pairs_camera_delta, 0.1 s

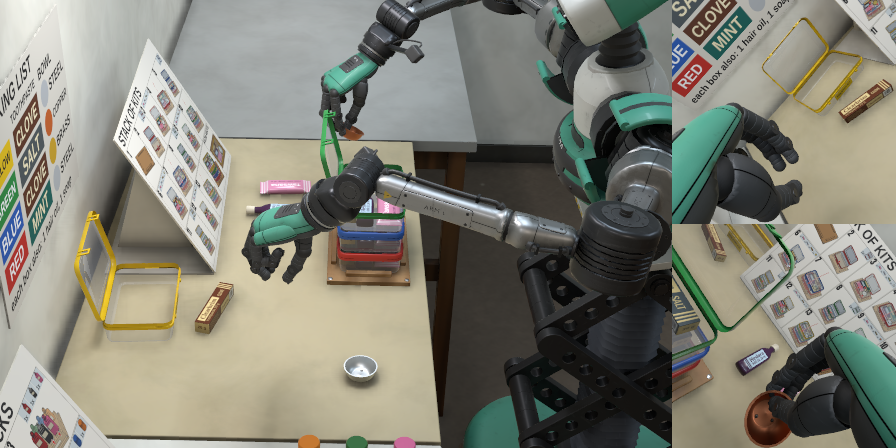R 13 -182 1992, -7 85 52, -89 18 -41, 0, tips 15 40 124, 24 51 125, 6 53 124, -10 42 56, -22 41 51. L -82 67 1514, -10 82 57, 94 26 -21, 15, tips 15 -32 124, 24 -62 125, 7 -62 125, -10 -40 66, -22 -39 59. Base. Camera 1075, 1 -84 -54

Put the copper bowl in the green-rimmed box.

R: position x=+31 y=+6 z=-39 rotation rx=-0.1 ry=+7.8 rz=+5.3 thumb thumb_x=+2 thumb_y=+12 thumb_z=-4 index index_x=-1 index_y=-6 index_z=-2 middle middle_x=+0 middle_y=-5 middle_z=-2 ring ring_x=+0 ring_y=+0 ring_z=+0 little little_x=+1 little_y=-1 little_z=+1 | L: position x=+0 y=+0 z=+0 rotation rx=-0.1 ry=+0.0 rz=+0.0 grip=+1 thumb thumb_x=+0 thumb_y=+0 thumb_z=+0 index index_x=+0 index_y=+0 index_z=+0 middle middle_x=+0 middle_y=+0 middle_z=+0 ring ring_x=+0 ring_y=+0 ring_z=+0 little little_x=+0 little_y=+0 little_z=+0 | base forward=+0 left=+0 turn_left=+0.0
